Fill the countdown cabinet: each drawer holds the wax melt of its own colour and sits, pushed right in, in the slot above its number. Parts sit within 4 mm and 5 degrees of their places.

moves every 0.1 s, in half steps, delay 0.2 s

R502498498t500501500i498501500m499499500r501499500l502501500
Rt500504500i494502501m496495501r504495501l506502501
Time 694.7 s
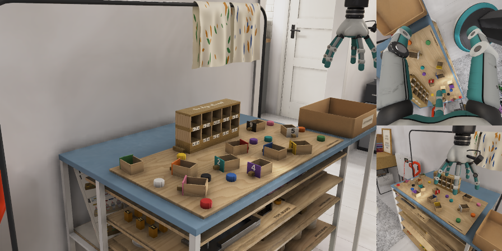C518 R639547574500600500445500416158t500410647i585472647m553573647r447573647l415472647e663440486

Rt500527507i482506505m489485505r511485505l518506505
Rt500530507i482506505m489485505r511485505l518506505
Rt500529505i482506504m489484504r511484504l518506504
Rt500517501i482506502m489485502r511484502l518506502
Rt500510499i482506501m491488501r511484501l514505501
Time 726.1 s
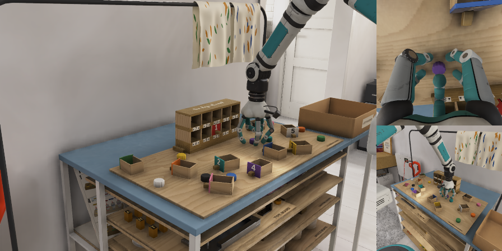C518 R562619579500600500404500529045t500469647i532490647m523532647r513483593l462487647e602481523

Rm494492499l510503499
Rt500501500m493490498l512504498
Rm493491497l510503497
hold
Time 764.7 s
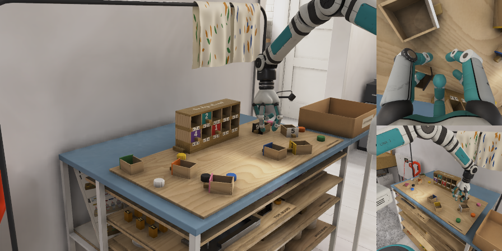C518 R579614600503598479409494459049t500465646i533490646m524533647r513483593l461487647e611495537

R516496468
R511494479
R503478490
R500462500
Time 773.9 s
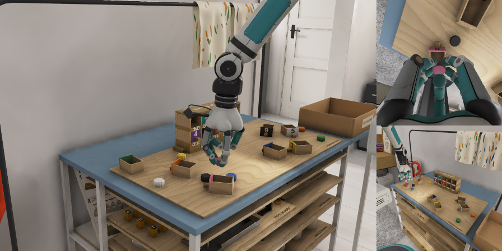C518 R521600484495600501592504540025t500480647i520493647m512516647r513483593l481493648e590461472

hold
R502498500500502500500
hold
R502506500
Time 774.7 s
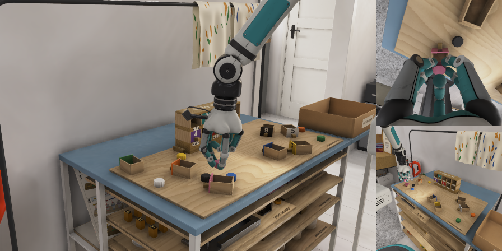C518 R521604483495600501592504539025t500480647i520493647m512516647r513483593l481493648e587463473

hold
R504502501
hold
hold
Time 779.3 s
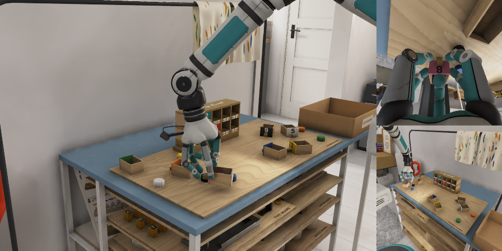C518 R514607487525597495587479544042t500465647i533489647m519524648r513483593l471489647e574479476

R550496579500432498500
R552498580500430498500
R552498578500428498500
R552498578502430498500
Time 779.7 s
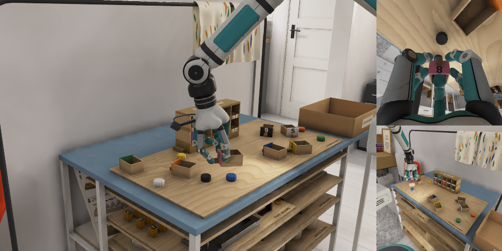C518 R523602501526596506561479576042t500465647i533489647m519524648r513483593l471489647e579472479

R552498580502430498500
R552498580502430500500
R554498580502430500500
R554498580502430498500
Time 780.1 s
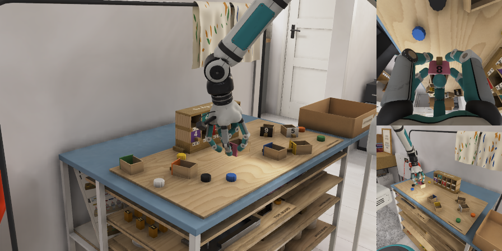C518 R535602521519596520507478597042t500465647i533489647m519524648r513483593l471489647e588465485

R552498580502430498500
R552498580502430500500
R552496578502430500500
R550496575502432500500
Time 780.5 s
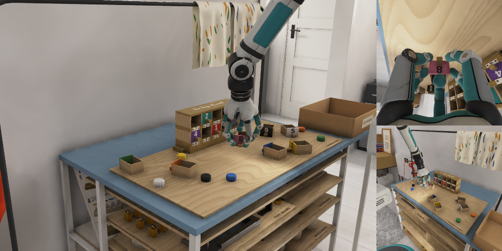C518 R545602539506596528457477587042t500465647i533489647m519524648r513483593l471489647e597461492

R544498564502442500500
R535498553502454500500
R532498547502460500500
R528498544502462500500
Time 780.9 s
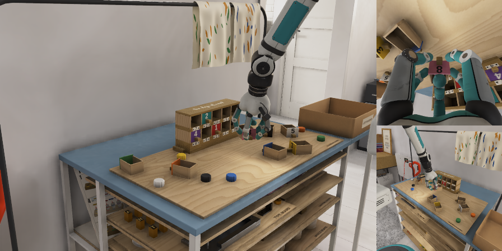C518 R554602553493596528425476561042t500465647i533489647m519524648r513483593l471489647e604459497

R527498540500466500500
R525498536500468500500
R523498535502468500500
R523498535502468500500
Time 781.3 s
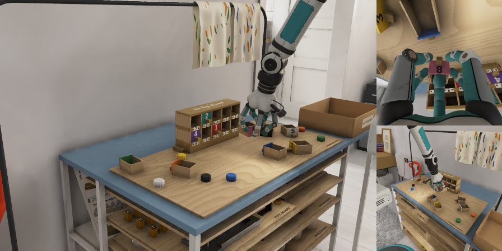C518 R559602563485596525411476538042t500465647i533489647m519524648r513483593l471489647e609459503

R519500541502468500500
R513502550502466500500
R509504552500468500500
R498506544500478500500
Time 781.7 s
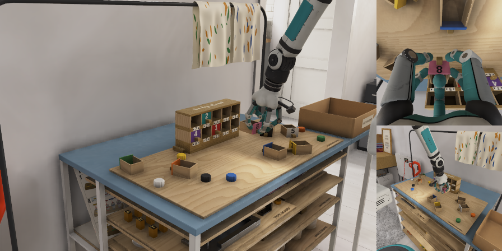C518 R563602571479595522404475516042t500465647i533489647m519524648r513483593l471489647e612461508

R485508534500488500500
R487506518
hold
R500498500502500500500
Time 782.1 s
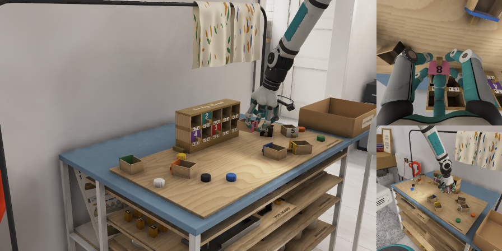C518 R563604581476595518403476499042t500465647i533489647m519524648r513483593l471489647e612466515

hold
hold
R496496503498500500500
R488496511498498498500
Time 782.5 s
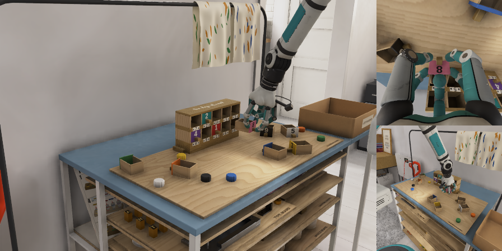C518 R562605582476595518403476498042t500465647i533489647m519524648r513483593l471489647e612466515

R488498513
R493498509498500498500
R499498508
R501498506
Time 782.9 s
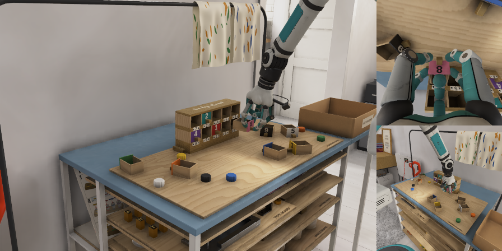C518 R560604584477596517403477498042t500465647i533489647m519524648r513483593l471489647e611468516

R499498506502502500500
R495496505502506500500
R490498503500510502500
R484498502502514502500
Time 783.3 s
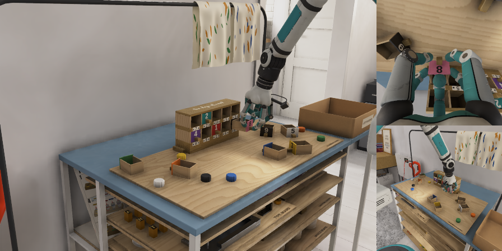C518 R559604585478596517403478499042t500465647i533489647m519524648r513483593l471489647e610469517

R481500506504514503500
R479502509502512502500
R482502512503508504500
R484500514505506505500
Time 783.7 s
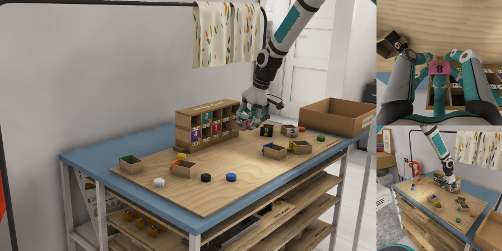C518 R555605586478595520403476508042t500465647i533489647m520523648r513483593l473488647e608470517

R486500514505502505500
R486500512505500505500
R493500507
hold
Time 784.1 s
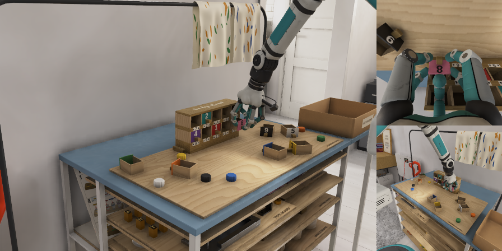C518 R552605589476594524404473511042t500465647i533489647m520523648r513483593l473488647e607471518

hold
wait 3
R500498498
hold
hold
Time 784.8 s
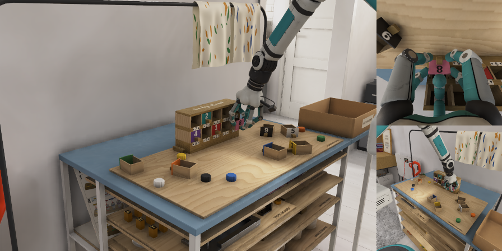C518 R551605590475594525405472510042t500465647i533489647m520523648r513483593l472488647e606472518

hold
Rm506508500l491497500
Rm505507499l493498498
Rm505507499l493497498
Rm504507500l491498500
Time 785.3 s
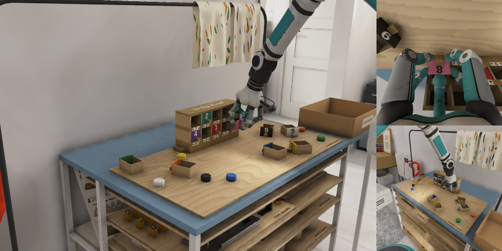C518 R551605590475594525405472510044t500465647i533489647m522526647r513483593l470488647e606472518

Rm501504500l494500501
Rm499502500l497501501
hold
hold
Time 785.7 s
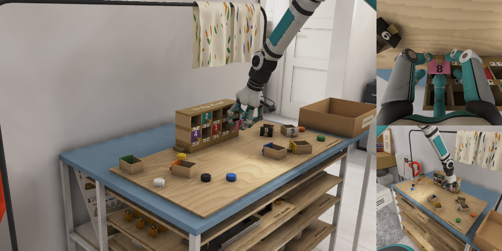C518 R551605590475594525405472510049t500465647i533489647m525533647r513483593l461486646e606472518

Rl500501500
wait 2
R512500489496504497500
R523504479493510495500
R534506474487514492500
R544510476483518490500
R548512490483520490500
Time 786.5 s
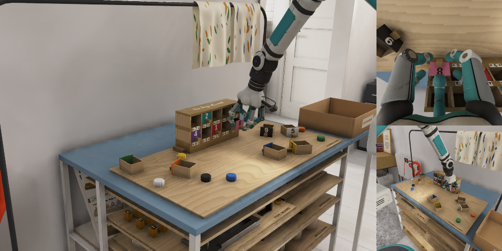C518 R554606587479595522404475516049t500465647i533489647m525533647r513483593l461487646e607471517

R546514504483518492500
R537512509487514492500
R527508508491510495500
R511502508
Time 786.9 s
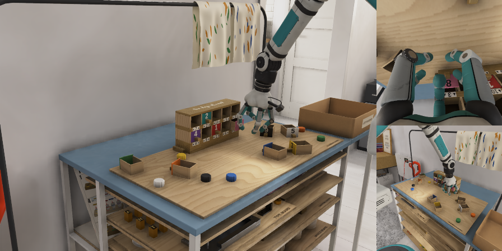C518 R564609586488598512406485531049t500465647i533489647m525533647r513483593l461487646e608473520

R499500506498502500500
R493498505
R493498505
R493498507
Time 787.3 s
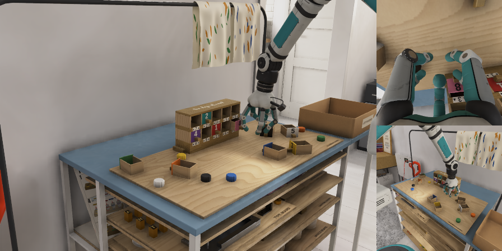C518 R566610587490599510407487535049t500465647i533489647m525533647r513483593l461487646e609474522

R493498509m499500500
R493498509
R493498507
R491498509
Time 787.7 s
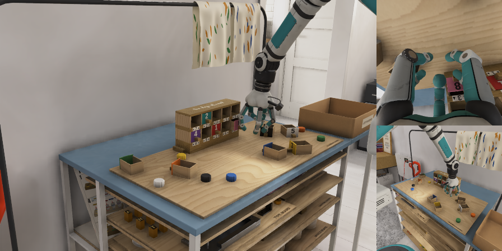C518 R564610589490599510407487535049t500465647i533489647m524533647r513483593l461487646e608475522

R491498509
R493498507
R493498509
R493498507
